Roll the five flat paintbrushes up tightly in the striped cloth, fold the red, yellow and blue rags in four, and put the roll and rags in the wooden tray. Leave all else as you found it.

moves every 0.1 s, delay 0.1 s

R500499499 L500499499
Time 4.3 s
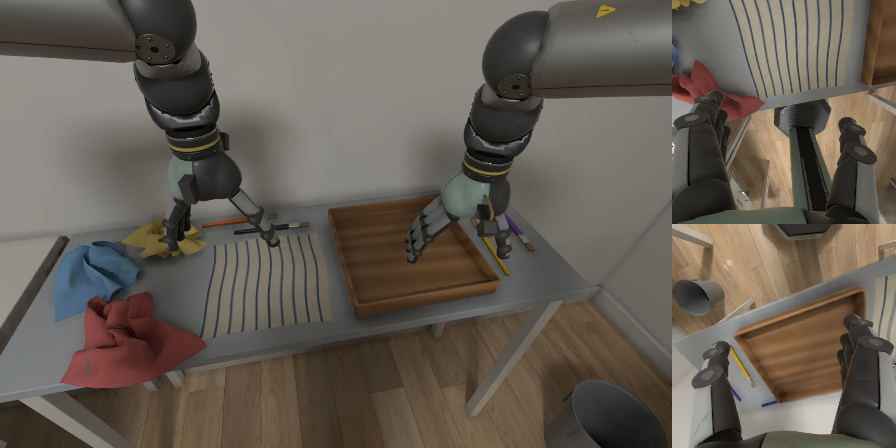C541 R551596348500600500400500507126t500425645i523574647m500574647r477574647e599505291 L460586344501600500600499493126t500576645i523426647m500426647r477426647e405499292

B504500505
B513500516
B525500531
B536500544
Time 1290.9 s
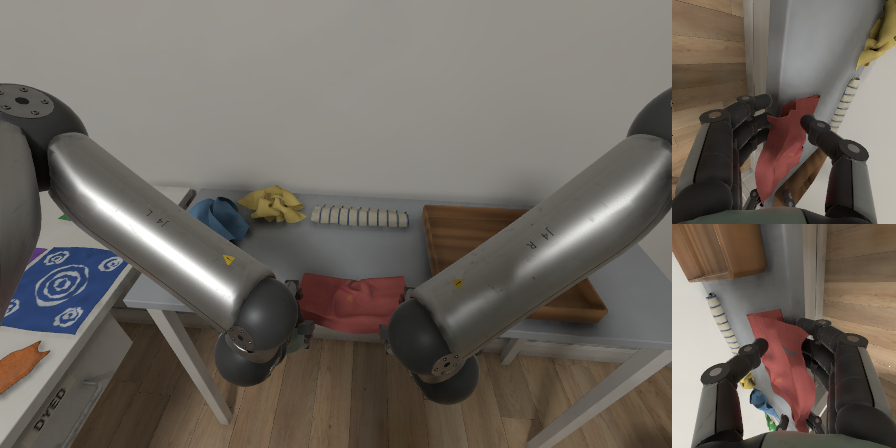C541 R532633338499569572489572431029t500473646i523522647m500520647r477522647e577529312 L485633342512569571499428570030t500528645i523478647m500480647r477479647e429536322

R500502496t500507500i500495500m500494500r500495500e495498500 L500501496t500495500i500505500m500506500r500506500e508495500
R499501497t500507500i500495500m500494500r500495500 L500501497t500495500i500505500m500506500r500506500e509496500
R499501497t500507500i500495500m500494500r500495500 L499501497t500495500i500505500m500506500r500506500e506498500
R500502497t500506500i500494500m500494500r500495500 L500502497t500495500i500505500m500506500r500506500
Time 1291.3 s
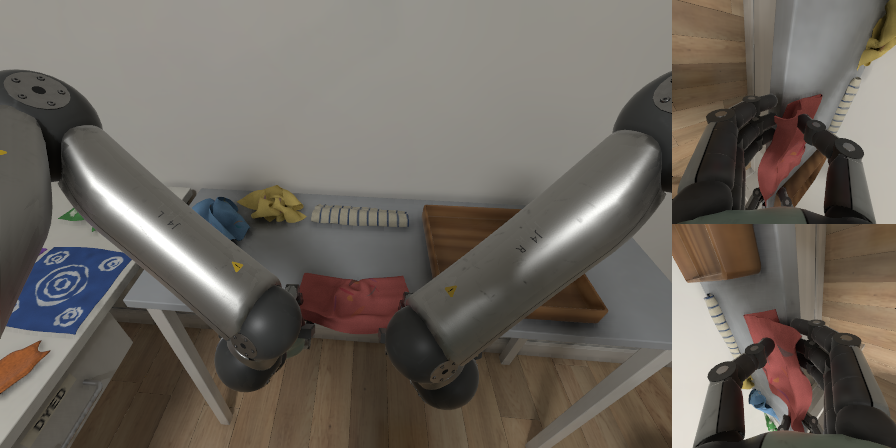C541 R532634337500569573489572432014t500481646i523516647m500513647r477516647e573528312 L485634341512569571499428570018t500522645i523484647m500487647r477486647e433533322

R500502496t500506500i500494500m500494500r500495500 L500502496500500500500t500495500i500505500m500506500r500506500
R499501496t500506500i500494500m500494500r500495500 L500502496t500495500i500505500m500506500r500506500
R499501497t500506500i500494500m500494500r500495500 L500501496t500495500i500505500m500506500r500506500
R500502497t500507500i500494500m500494500r500495500 L500501496t500495500i500505500m500506499r500507499
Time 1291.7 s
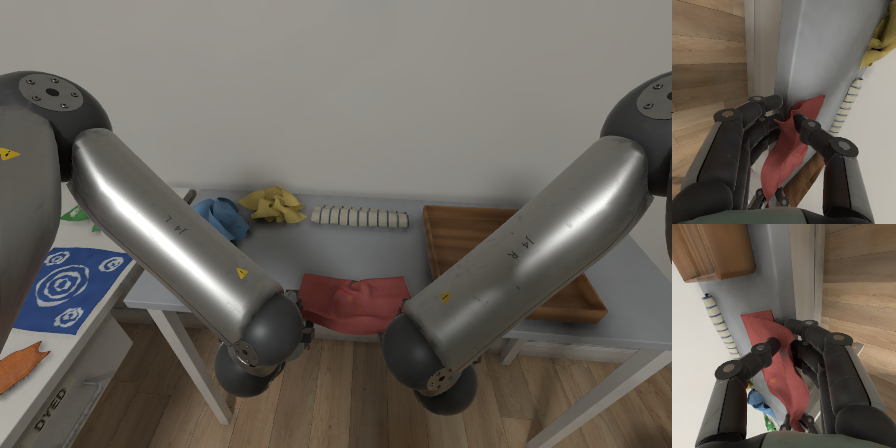C541 R532635336500569573489572432001t500488646i523509647m500506647r477510647e571529312 L485635340512569571499428570005t500517645i523490647m500494647r477493647e435534323

R500501497t500508499i500494500m500494499r500495500 Lt500495500i500505500
Rt500503499i500494500m500496498r500494500 L501500498t500494500i500506500
Rt500502498r500494500 Lt500493499i500506500r500502500
Rt500509496i500498499m500492497r500498499 Lt500497499i500501500
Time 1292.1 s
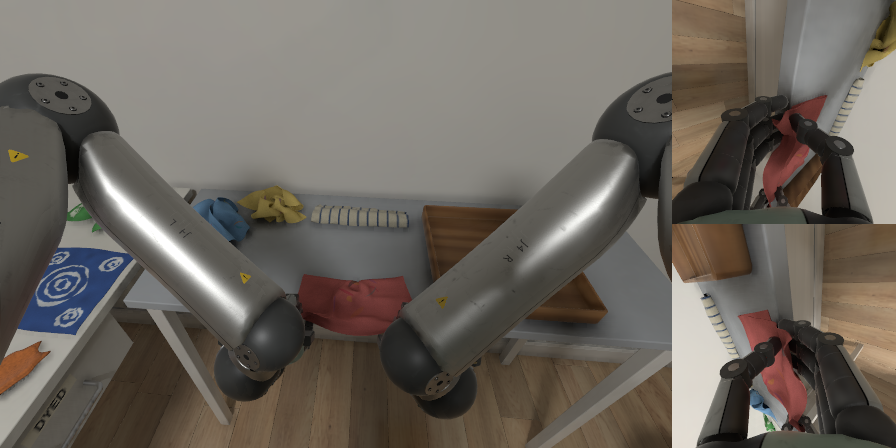C541 R532636336500569573489572432000t500489647i523502647m500506649r477504647e570530313 L485635339512569571499428570000t500514646i523496647m500496648r477499646e437534323

Rt500514494i500497497m500490496r500498498 Lt500492496i500503498m500508497r500503499
Rt500519492i500495497m500487495r500496497 Lt500487494i500505497m500510496r500506497
Lt500484493i500506497m500512495r500507497
Rt500516493i500498499m500487495r500498499 Lr500505498
